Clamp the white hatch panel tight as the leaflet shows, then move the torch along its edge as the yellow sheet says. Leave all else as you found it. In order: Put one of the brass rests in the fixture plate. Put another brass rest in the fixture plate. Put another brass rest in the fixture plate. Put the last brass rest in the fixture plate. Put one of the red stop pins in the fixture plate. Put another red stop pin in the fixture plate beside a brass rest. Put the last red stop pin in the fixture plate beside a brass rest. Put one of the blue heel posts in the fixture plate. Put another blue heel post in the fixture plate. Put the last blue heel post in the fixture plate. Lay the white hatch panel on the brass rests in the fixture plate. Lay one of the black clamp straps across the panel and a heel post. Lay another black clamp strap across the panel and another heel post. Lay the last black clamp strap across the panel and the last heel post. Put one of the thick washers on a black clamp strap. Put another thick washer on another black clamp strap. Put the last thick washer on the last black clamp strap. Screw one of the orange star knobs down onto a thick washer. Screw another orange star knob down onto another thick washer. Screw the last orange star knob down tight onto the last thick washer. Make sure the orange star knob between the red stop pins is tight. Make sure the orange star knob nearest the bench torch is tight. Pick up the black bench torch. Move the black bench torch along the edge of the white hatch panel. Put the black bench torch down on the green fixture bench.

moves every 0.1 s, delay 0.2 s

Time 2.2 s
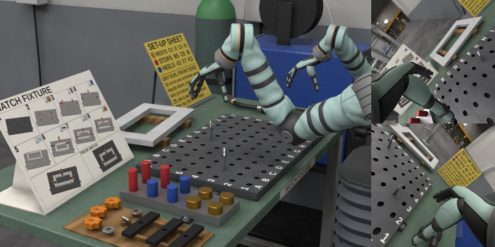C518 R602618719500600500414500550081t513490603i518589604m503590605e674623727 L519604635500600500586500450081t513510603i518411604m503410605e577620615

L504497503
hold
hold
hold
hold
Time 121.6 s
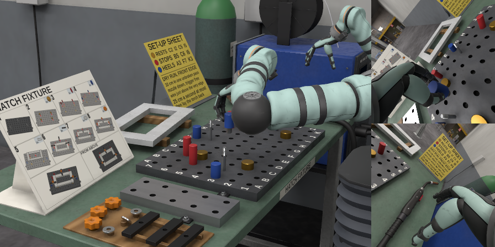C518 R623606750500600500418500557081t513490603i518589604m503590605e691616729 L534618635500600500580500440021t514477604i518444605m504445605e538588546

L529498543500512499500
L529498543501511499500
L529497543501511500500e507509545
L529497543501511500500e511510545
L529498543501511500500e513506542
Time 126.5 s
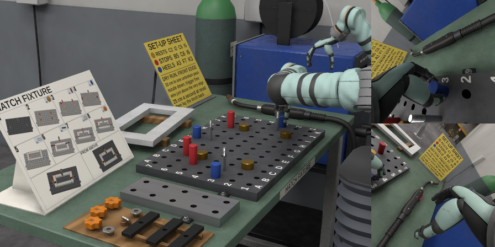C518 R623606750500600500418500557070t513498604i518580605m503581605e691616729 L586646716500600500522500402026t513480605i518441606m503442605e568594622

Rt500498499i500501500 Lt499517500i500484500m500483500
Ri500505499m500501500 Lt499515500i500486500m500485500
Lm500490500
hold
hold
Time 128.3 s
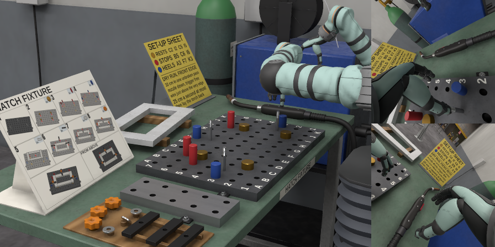C518 R612606748499600501417499556068t513499604i518579605m504579605e679615731 L580629713500600500522500403068t512501605i518421606m503421605e562585618

R448495488502497503500e449503490 L461497482501485502500
R448495488501496503500e450502487 L456498480501485502500
R448495488501496503500e452500485 L453498479502485502500
R448496488502497503500e455498483 L452499478502485502500
R448495489502497504500 L453499478502485502500
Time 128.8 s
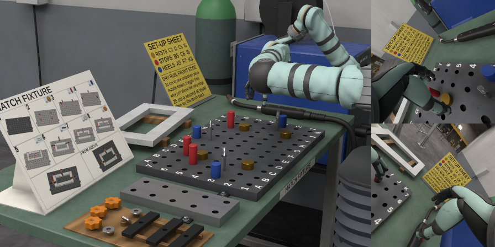C518 R580604743495600502413495550068t513499604i518579605m504579605e652614728 L559626705497600503548504413068t512501605i518421606m503421605e553583610

R448495489502496504500 L453498479502485502500
R448496489502496503500 L453498479502485502500e491498486
R448497489502496503500 L453498479502485502500e493497488
R449502489502496504500 L453498479502485502500
R450509489503495505500 L454499479501485502500
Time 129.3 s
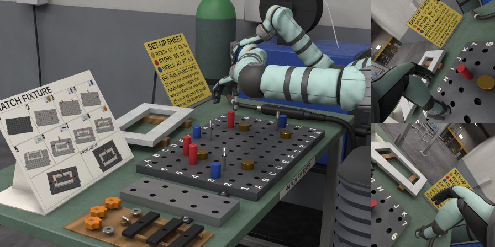C518 R551602738491600504410491543068t513499604i518579605m504579605e630609720 L532626694492600506571509430068t512501605i518421606m503421605e546582600

R454519490502495504500 L458499481501485502500
R460529491501497503500 L465499484502484502500
R468538493 L472502487502486502500
R477545495 L477505489501490502500
R486547496 L480512490501494502500
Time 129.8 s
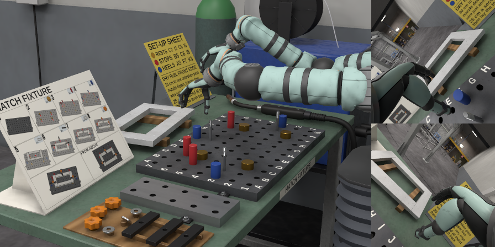C518 R524611733487599505408486536068t513499604i518580605m504580605e617602711 L507626683488599506588513454068t512501605i518421606m503421605e544583595

R493545497 L481521491
R497537498 L486523493
R500525499 L494519496
R502513499 L499510498
L501503498
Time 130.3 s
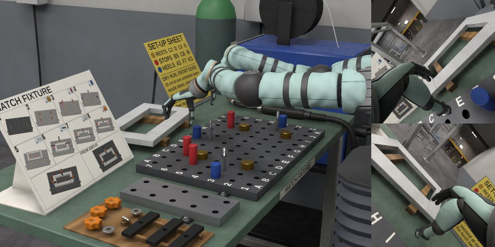C518 R515635731486599505408485536068t513499604i518580605m504580605e615607705 L496636679486599506592515464068t512501605i518421606m503421605e545588595

L502499499
hold
R501499499
hold
hold
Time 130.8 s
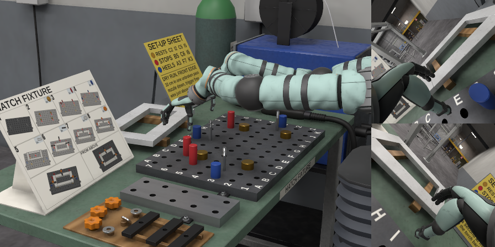C518 R516639731485599505408485536068t513499604i518580605m504580605e615609705 L495639679485599506592516464068t512501605i518421606m503421605e545589596

hold
hold
R502497499 L503498499
hold
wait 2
R502498498 B504500500
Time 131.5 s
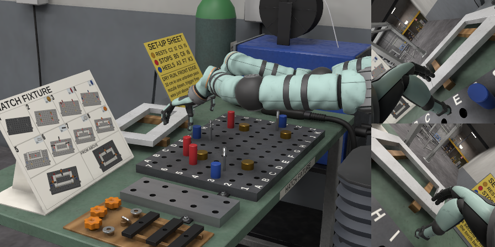C518 R516639731486599505408485536068t513499604i518580605m504580605e615609705 L495639679485599506592516463068t512501605i518421606m503421605e545589596

B514503499
B527506499
B536507499
R495503501 L494503501500499499500 B536507498
L498500500 B529506498
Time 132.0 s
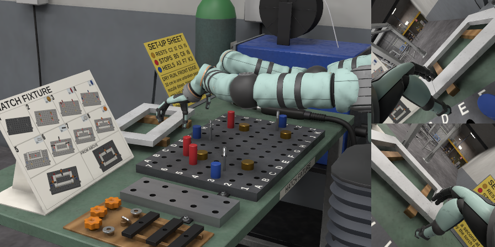C518 R509638734485599506408484536068t513499604i518580605m504580605e609609707 L489638681485599506592516463068t512501605i518421606m503421605e539590598

B517503499
L510491495
hold
hold
hold
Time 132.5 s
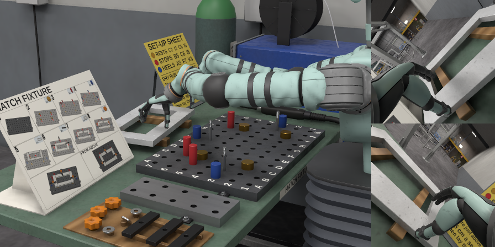C518 R498638738486599506408484537068t513499604i518580605m504580605e598610712 L478639686485599506592516464068t512501605i518421606m503421605e527589602

hold
hold
hold
hold
hold
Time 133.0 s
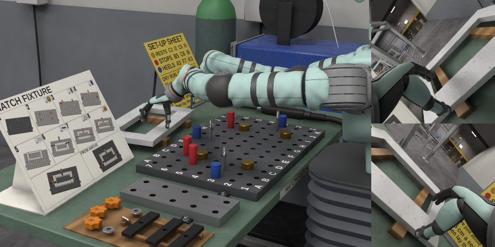C518 R498639739486599505408485537068t513499604i518580605m504580605e598609711 L478639686486599506592515464068t512501605i518421606m503421605e528590603

hold
R500503498 L500504498
R499509496 L499509497
R499515496 L499514496
R500518496501499500500 L500518496
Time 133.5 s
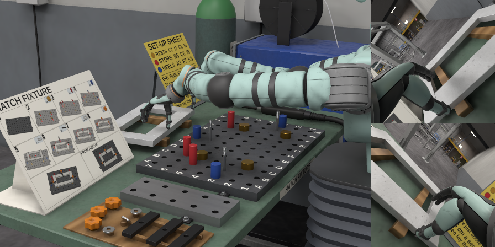C518 R498640738485599505408485537068t513499604i518580605m504580605e598609711 L478640686486599506592516464068t512501605i518421606m503421605e527590603

R501515497 L501516497
R502511498 L501510498
R502505499 L501504499
L502501499
hold
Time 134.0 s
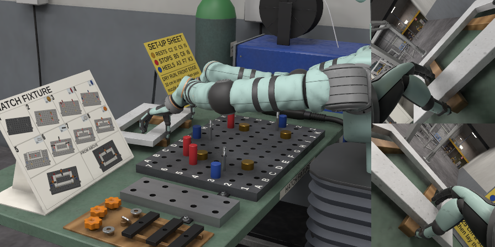C518 R498649737486599506408484536068t513499604i518580605m504580605e598612709 L477648685486599506592516464068t512501605i518421606m503421605e528595603

hold
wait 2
L500498499
R501498498
hold
hold
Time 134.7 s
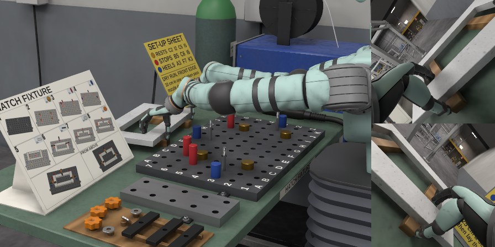C518 R498649737486599506408484536068t513499604i518580605m504580605e598612709 L477649685486599506592516464068t512501605i518421606m503421605e529595603

hold
Re498495502
Re500490507
Re500487509
Re500486509
Re499485508
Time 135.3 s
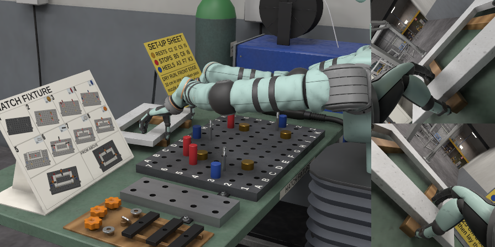C518 R498649737486599506408484536068t513499604i518580605m504580605e598610711 L477649685486599506592516464068t512501605i518421606m503421605e529595603

Re498484507 L501498498
Re498486505
hold
hold
hold
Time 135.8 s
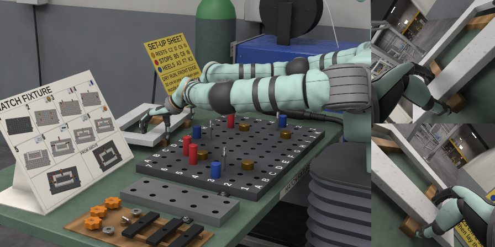C518 R498649737486599506408484536068t513499604i518580605m504580605e599603716 L477649685486599506592516464068t512501605i518421606m503421605e529595603

Rt500503500i500498500m500498500 Lm500502500
Rt500506500i500494500m500495500 Lt500496500i500503500m500505500
Rt500506500
Rt500506500i500494500m500495500 Lm500505500
Rt500506500i500494500m500495500 Lt500497500i500503500m500505500
Rt500505500i500495500m500495500 Lt500497500m500505500
